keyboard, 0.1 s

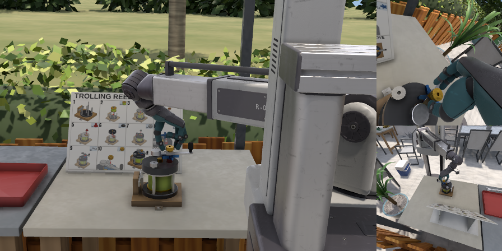R -44 447 1257, 0 100 0, 91 0 42, 32, tips 15 24 122, 24 71 123, 6 71 123, -8 30 75, -18 31 65. Base. Camera 621, 1 29 96, 100 -3 0

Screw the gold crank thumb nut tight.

> q12 little 0 0 2
